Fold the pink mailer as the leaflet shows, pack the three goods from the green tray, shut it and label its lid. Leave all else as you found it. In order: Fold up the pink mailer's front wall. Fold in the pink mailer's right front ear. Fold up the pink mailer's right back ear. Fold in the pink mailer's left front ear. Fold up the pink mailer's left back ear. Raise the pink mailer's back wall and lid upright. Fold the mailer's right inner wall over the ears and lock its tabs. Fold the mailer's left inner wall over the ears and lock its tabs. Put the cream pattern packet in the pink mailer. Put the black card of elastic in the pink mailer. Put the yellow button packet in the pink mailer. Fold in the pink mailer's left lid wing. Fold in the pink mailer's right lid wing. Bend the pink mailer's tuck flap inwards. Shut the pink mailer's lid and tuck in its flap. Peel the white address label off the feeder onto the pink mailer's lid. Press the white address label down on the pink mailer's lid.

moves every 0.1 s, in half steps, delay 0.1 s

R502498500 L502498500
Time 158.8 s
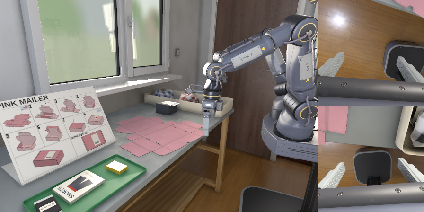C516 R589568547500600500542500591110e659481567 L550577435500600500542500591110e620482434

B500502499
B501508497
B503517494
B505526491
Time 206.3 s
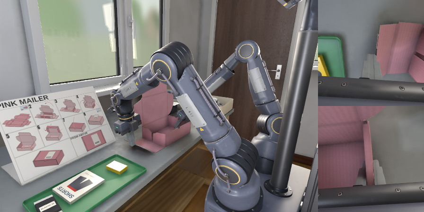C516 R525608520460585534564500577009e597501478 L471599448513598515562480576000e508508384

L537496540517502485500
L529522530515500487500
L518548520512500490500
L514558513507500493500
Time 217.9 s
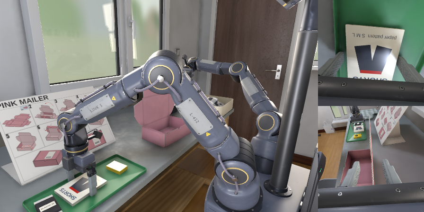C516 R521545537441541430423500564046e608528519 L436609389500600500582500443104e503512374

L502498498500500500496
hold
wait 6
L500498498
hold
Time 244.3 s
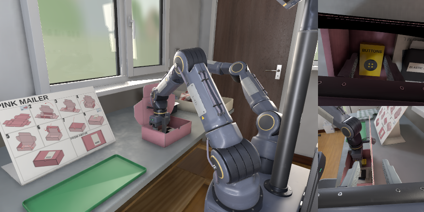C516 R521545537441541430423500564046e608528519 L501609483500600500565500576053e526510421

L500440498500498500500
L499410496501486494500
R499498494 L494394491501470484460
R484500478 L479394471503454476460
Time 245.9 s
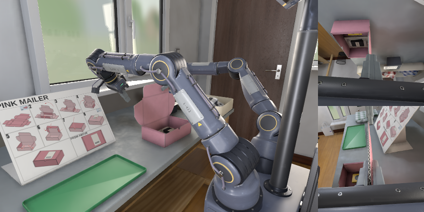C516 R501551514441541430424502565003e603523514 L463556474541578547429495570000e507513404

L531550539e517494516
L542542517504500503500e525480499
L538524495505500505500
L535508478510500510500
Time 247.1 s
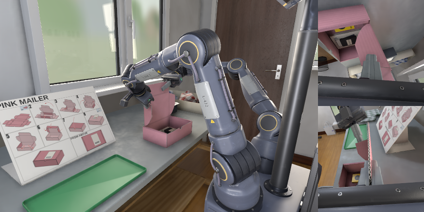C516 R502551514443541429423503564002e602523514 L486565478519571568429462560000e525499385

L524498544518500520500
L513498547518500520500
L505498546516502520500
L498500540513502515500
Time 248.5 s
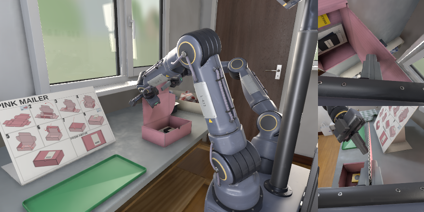C516 R502551514441541430424502565002e603523514 L490566493506560580440438551000e526499386

L485440434493508452540
R506498501 L475428430491510441540
R522492521507498493500 L453426450491512435540
R542484545516500489500 L442434484492512437537
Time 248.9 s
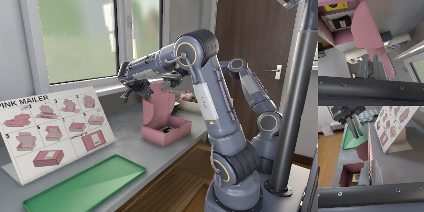C516 R502551514442541430424502565009e603523514 L485553480532557576426465557016e524499383

R559476571526500485500 L463464529492512439500
R570478588529500479469 L503494566493512444500
R566500599531500478500 L535512579495508462500
R549528600531500478500 L549518569499502485460
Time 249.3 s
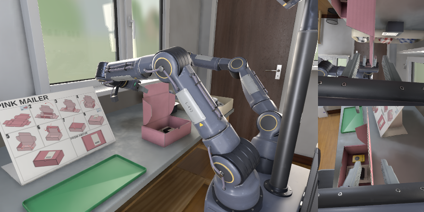C516 R515547530448560440424499565040e603522513 L481548489559542569424500565046e509510399

R530546575528500481500 L550514555500500498460
R516552544521500486500 L540514543500500500460
R506538520512500490500 L523508525
R499520504 L511502508500500500460
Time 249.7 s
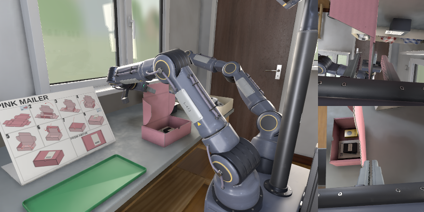C516 R520556545456576452424497565000e597527515 L490551500560541569424502565035e510511405

R488528479 L502498498500500500472
R482546460
R494540458504500503500
R511524464505500505500
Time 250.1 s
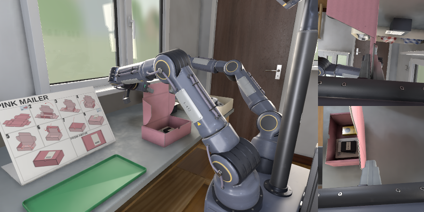C516 R517564540457577452424497565000e599525514 L490551501560541569424502565002e510511406

R526506471510500512500
R531500469513500517500
R530498463516500520500
R524498454516498520500
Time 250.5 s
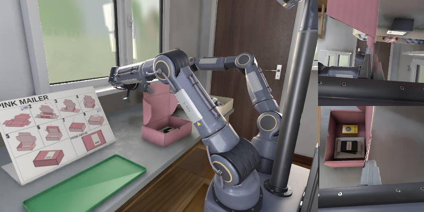C516 R522566534449575459425485565000e611516510 L491551500562541567426503567002e510512406

R513498444518498520500
R502498441519498518500
R491498445517498518500
R480498449516498520500 L496498501
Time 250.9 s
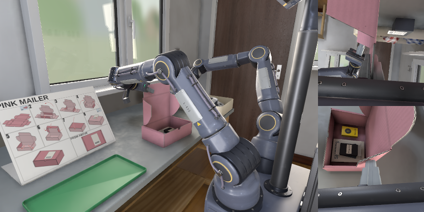C516 R524566523439572469428466561000e623507501 L491551500562541567426503567002e509512407

R467498461516500522500
R460496467518500522500
R455498479516498520500
R454498487516498520500
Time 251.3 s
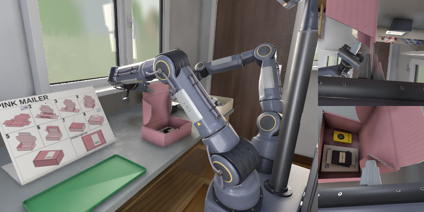C516 R517566516428566477435448556000e627505497 L490551500561541568425502566002e510512406

R458498496513500517500
R469498500508500512500
R482498500e485502503
R492498500502500502500e490500500 L504498499500500500500
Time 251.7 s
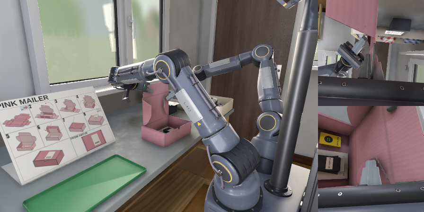C516 R509566516422560482440438551000e625506499 L490551500560541569424502565002e510512406

hold
hold
hold
R524482505499500496500
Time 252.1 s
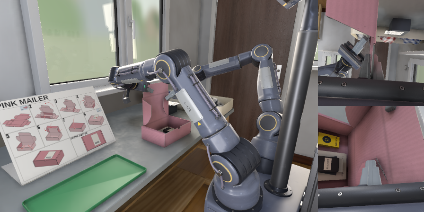C516 R509566516422560482441437551000e624506498 L490551500559541569424502564002e510511406

R553468513496502489540
R585468521491504474540
R603490525484506456540
R601530524480508445540
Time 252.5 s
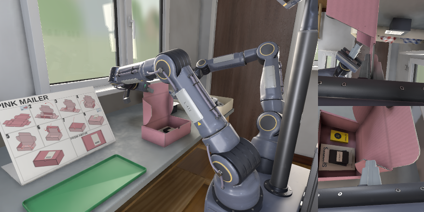C516 R521561519430569480434449554000e628503494 L490551500560541569424502565002e510511406

R584568517479508443540
R547598499479506443540
R513608484480506447540
R493598476487504463540
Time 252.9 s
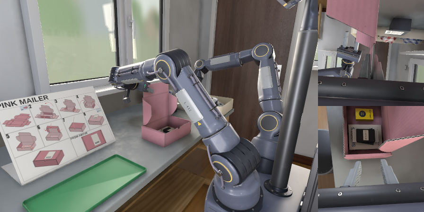C516 R535576521461587471423486563046e624504496 L490551501560541569424502565002e510511406

R488578477494502478540
R489554482500502492532
R491540484
R494534491
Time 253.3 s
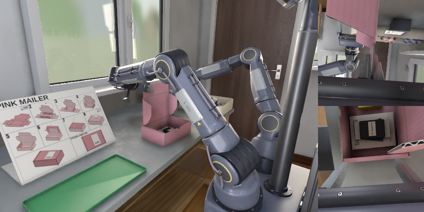C516 R532592517473591468424500565100e613509502 L490551500560541569424502565002e510511406

R499528496 L502498498502500502500
R500524500 L505498497510500512500
R500526498500500500500 L505500495520500524500
L507500493531500537500
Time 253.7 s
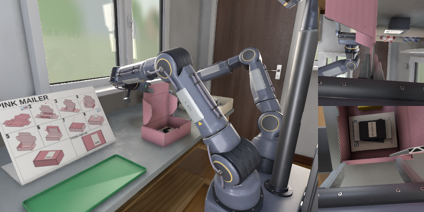C516 R532594516472590467424500565100e612510503 L491551500557541571424495564002e511510405

L509502494540500547500e525474458
L510504492544500554500e526474454
L510506492548500557500
L509508494548500557500
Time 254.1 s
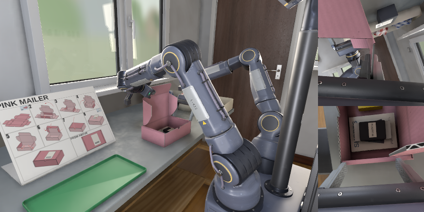C516 R532594516472590466424500565100e612510503 L493552498544536582433453557002e515505396

L507508493548500555500
L507510495546500554500
L505512497546502554500
L504512499548502555500
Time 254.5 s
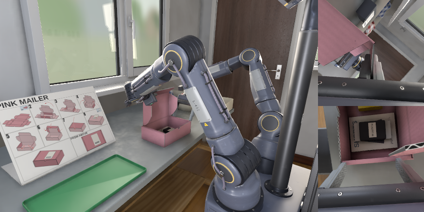C516 R532594516471590466424500565100e612510503 L494554497532522592460415534002e516503388

L502514498548502555500
L502514498545502552500e476516516
L502512500540502547500
L500508502527502530500
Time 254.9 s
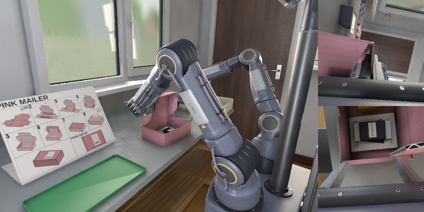C516 R532594516471590466424500565100e612510503 L495557496528502596496400503002e512506388

L500502502508502510500
L500494502485502483500
L500488502467502461500
L500484502454502446500
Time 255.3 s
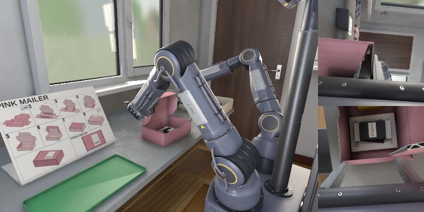C516 R532594516472590466424500565100e612510503 L495557496528502596496400504002e511507389

L497484504449502441500
L495484505449502439500
L495486505454500446524
L497492504470500465500
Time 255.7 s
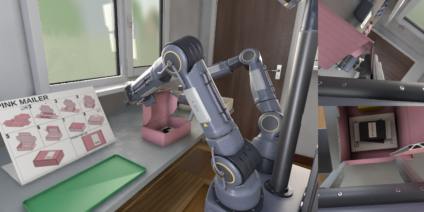C516 R532594516472590466424500565100e612510503 L494553497534524591456419538002e515504388

L500496500490500488500
hold
L500498500
hold
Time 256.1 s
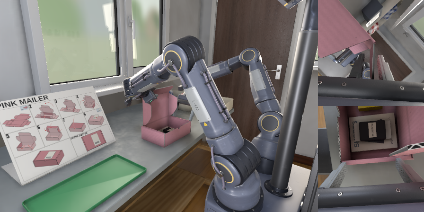C516 R532594516471590466424500565100e612510503 L494553497536528589448427545026e516503389

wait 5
L500500502
hold
hold
hold
L512486490
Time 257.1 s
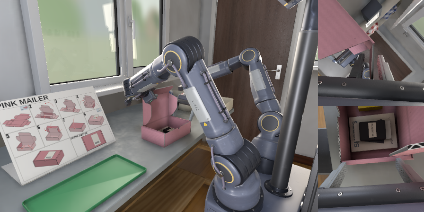C516 R532594516471590466424500565100e612510503 L494553498536528589448427544026e516504390

L522470480
L532458474
L534456474
L532452484494498501500
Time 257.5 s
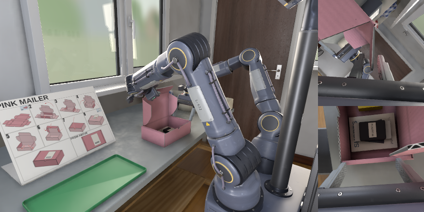C516 R532594516472590466424500565100e612510503 L498548494536528589448427544026e520501385

L526452501487492502534
L516448534475484503500
L506450562463476503500
L501466584452470505500
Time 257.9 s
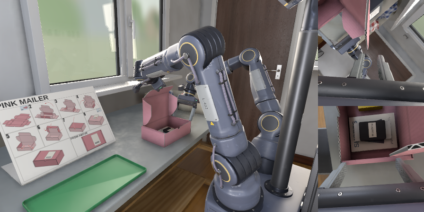C516 R532594516472590466424500565100e612510503 L503538495531537588446431548026e526498379

L502490590450466506500e537500608
L500526580458468506500
L500550559469476504500
L507552518483486503500
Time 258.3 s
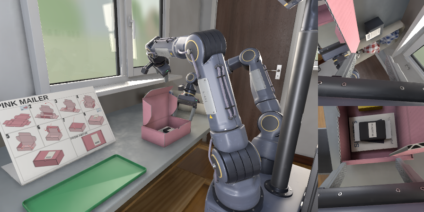C516 R532594516471590466424500565100e612510503 L504535512511565575437446556060e533498399

L528544483
L552544453
L567558440
L565574442
